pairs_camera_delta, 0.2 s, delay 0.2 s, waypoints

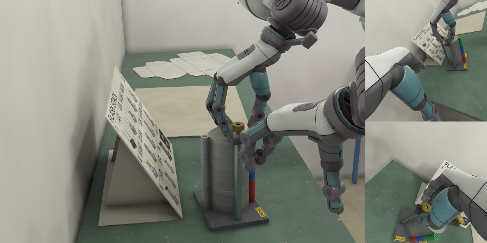R 118 1 1019, 4 92 38, -100 4 1, 32, tips 21 32 153, 34 84 154, 9 85 154. L 169 87 750, 0 83 56, 70 40 -59, 119, tips 22 14 152, 30 -130 154, 6 -130 154. Base. Camera 620, -4 -93 -36

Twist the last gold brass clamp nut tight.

R: position x=-1 y=-1 z=+4 rotation rx=-2.9 ry=-55.5 rz=-22.2 grip=+1 thumb thumb_x=-1 thumb_y=+0 thumb_z=+0 index index_x=+0 index_y=+0 index_z=+0 middle middle_x=+0 middle_y=+0 middle_z=+0 | L: position x=+0 y=+0 z=+0 rotation rx=-0.3 ry=-0.1 rz=-0.2 | base forward=+0 left=+0 turn_left=+0.0
